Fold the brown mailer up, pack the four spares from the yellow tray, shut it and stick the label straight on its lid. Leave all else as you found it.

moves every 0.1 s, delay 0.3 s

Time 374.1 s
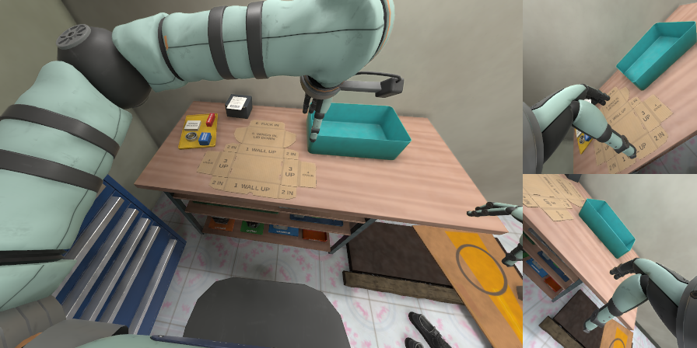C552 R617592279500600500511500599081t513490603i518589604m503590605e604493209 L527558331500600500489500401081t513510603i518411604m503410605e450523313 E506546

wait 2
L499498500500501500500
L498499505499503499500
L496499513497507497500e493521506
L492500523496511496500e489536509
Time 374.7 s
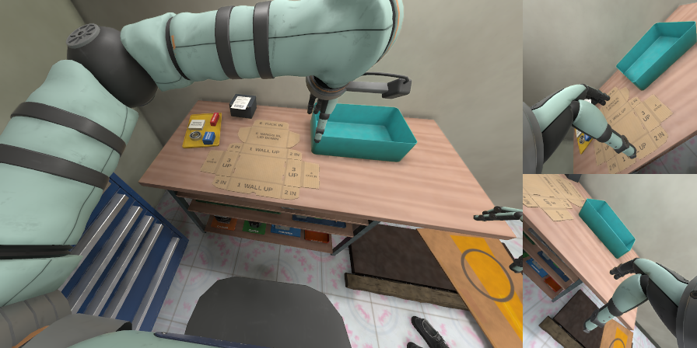C552 R617592278500600500511500599081t513490603i518589604m503590605e604493208 L527558331500600500488500401081t513510603i518411604m503410605e450524314 E506546

L483504536496512495500e483546508
L471511548497512495500e479553506
L455520557498511495500e474560501
L437535562499509497500e470566494
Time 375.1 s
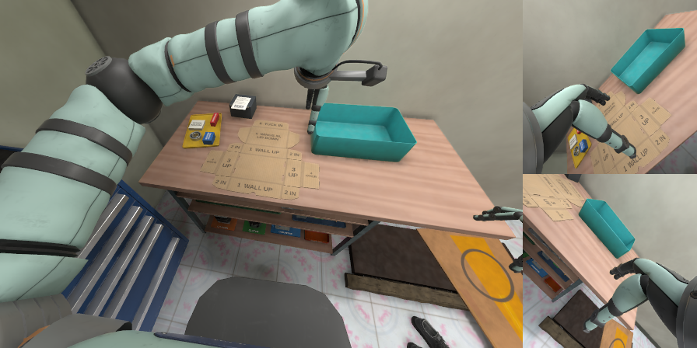C552 R617592278500600500511500599081t513490603i518589604m503590605e604493209 L524559342505600493474495404081t513510603i518411604m503410605e444538317 E506546

L419548561501506500500e469564487
L407560552501503503500e469561480
L402568538500501506500e471555476
L406567523500500508500e474546475
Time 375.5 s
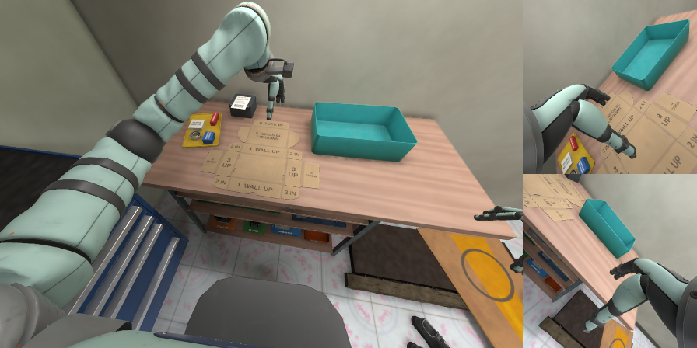C552 R617592278500600500511500599081t513490603i518589604m503590605e604493208 L498574368508599490460494408081t513510603i518411604m503410605e432565314 E506546

L418559510499500508500e479536477
L439544501499500507500e486524482
L465525498499500505500e493513489
L487508498
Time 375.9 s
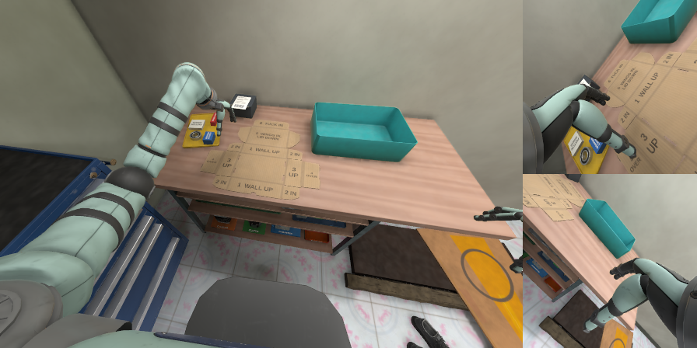C552 R617591278500600500511500599081t513490603i518589604m503590605e604493208 L455605380498599488460488409081t513510603i518411604m503410605e420585304 E506546

hold
hold
hold
hold
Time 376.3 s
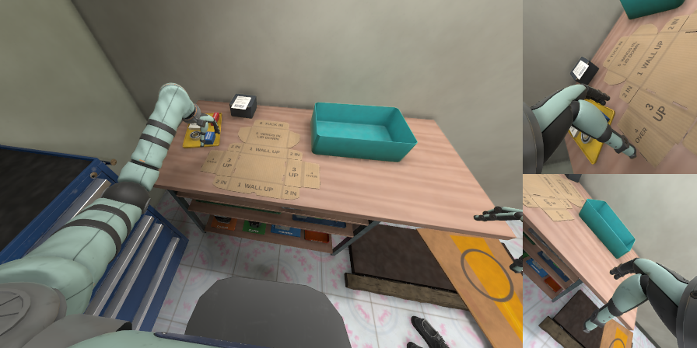C552 R617592278500600500511500599081t513490603i518589604m503590605e604493208 L448610380495599487460486409081t513510603i518411604m503410605e418589301 E506546

hold
L499498498
L499497498
L500497498
hold
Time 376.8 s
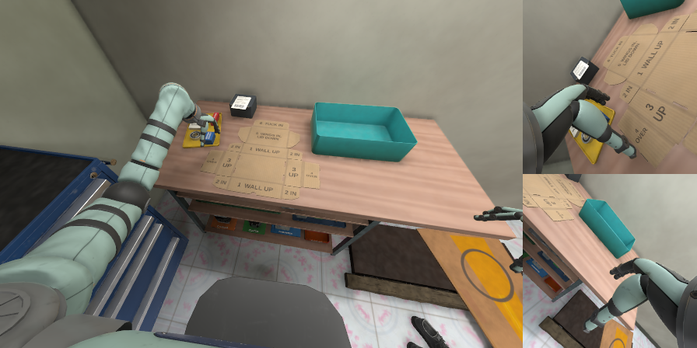C552 R617592278500600500511500599081t513490603i518589604m503590605e604493208 L448610380495599487460486409081t513510603i518411604m503410605e418589301 E506546

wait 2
R499498500
R499498504502500500500
R499499511504500500500
R498499521507500500500
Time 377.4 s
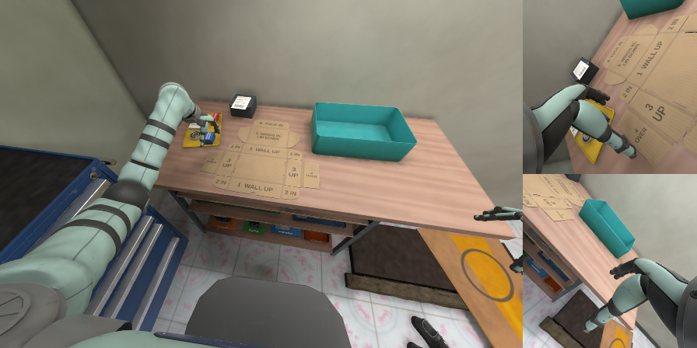C552 R617592278500600500511500599081t513490603i518589604m503590605e604493208 L449609380495599487460486409081t513510603i518411604m503410605e418589301 E506546

R497497531509500501500
R496495539512501501500
R494494547514503502500e529529511
R490492553516504503500
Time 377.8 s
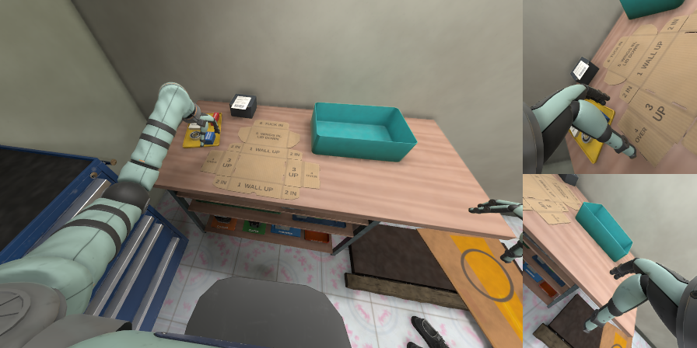C552 R616591288499600509511491599081t513490603i518589604m503590605e610497210 L449609380495599487460486409081t513510603i518411604m503410605e418589301 E506546

R487489556516505504500
R484485558516507506500
R481483558515510509500
R478482555512511512500
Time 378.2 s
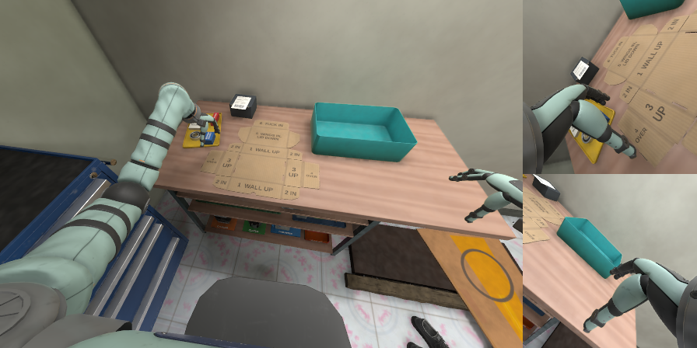C552 R613589309496596528516473595081t513490603i518589604m503590605e622511217 L449609380495599487460486409081t513510603i518411604m503410605e418589301 E506546

R474482550508511514500
R470484545504510516500
R466490539499508516500e498561548
R463499532494503513500e489564549
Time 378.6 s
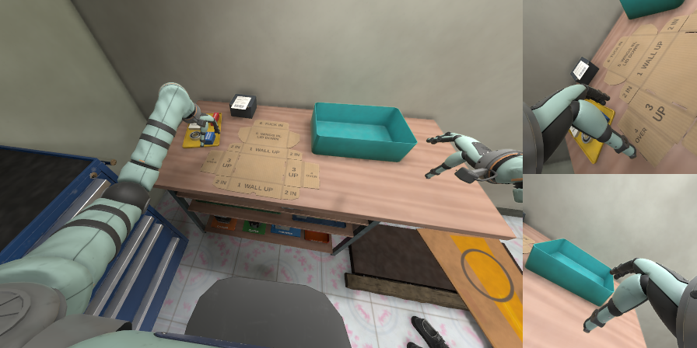C552 R605582334488588546535461585081t513490603i518589604m503590605e632536231 L449609380495599487460486409081t513510603i518411604m503410605e418589301 E506546

R462511526490498507500e480561549
R462520523488494501500e471557548
R463524521487492497500e463552546
R464524519487490494500e456544544
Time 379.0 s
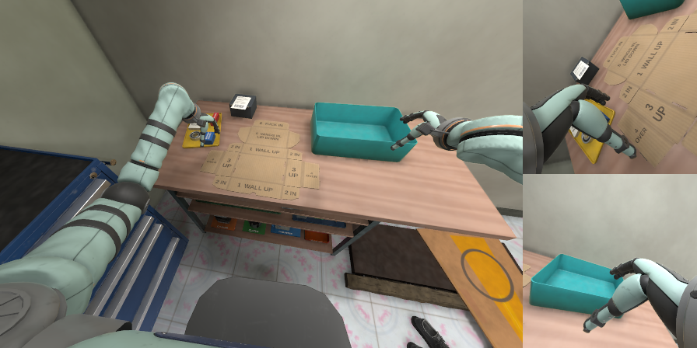C552 R588582352472587540549477584081t513490603i518589604m503590605e628562252 L449609380495599487460486409081t513510603i518411604m503410605e418589300 E506546

R463526515486489492500e452538540
R461525510486488491500e449531536
R459523506486487491500e448525530
R460521502487486491500e449519525
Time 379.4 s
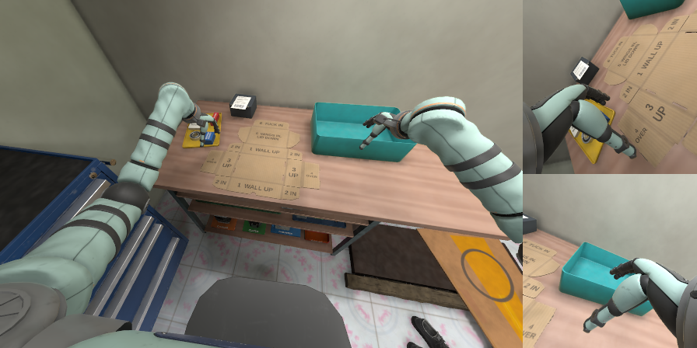C552 R572594360475595516534493594081t513490603i518589604m503590605e610582270 L449609379495599487460486409081t513510603i518411604m503410605e418589300 E506546

R463519499488486491500e453514520
R467516497490488492500e458510515
R471512495491489493500e463507512
R476509494493490494500e470504509
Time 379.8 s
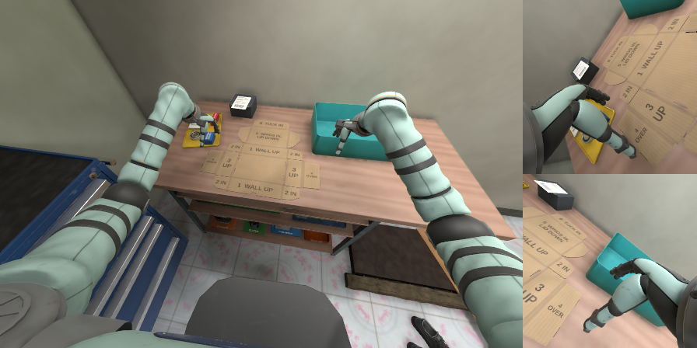C552 R557604361486599494516508598081t513490603i518589604m503590605e588591282 L449609379495599487460486409081t513510603i518411604m503410605e418589300 E506546

R482506495495493496500e478502506
R489502496496495497500e486500504
R495500497e493499502
hold
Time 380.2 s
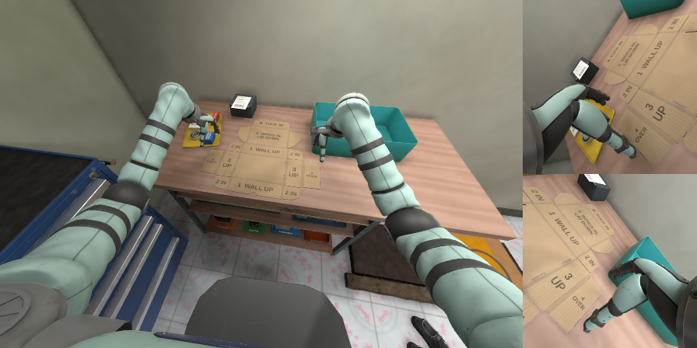C552 R545609359498598480501520598081t513490603i518589604m503590605e575593285 L449609379495599487460486409081t513510603i518411604m503410605e418589300 E506546

hold
hold
hold
L500498499
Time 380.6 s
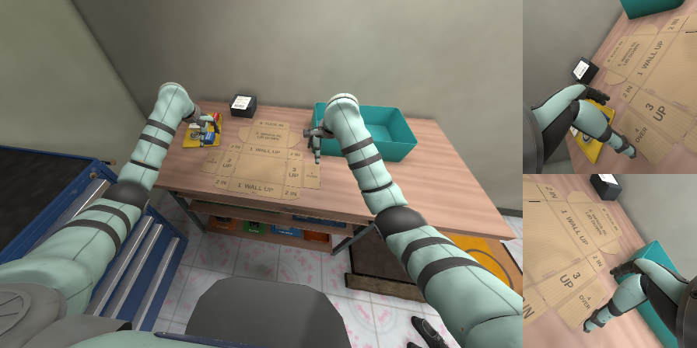C552 R543610359500597477499523597081t513490603i518589604m503590605e573593286 L449609379495599487460486409081t513510603i518411604m503410605e418589300 E506546

R501497498
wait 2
R501498498
hold
R500499499t500502501i500498501m500498500 L501499499
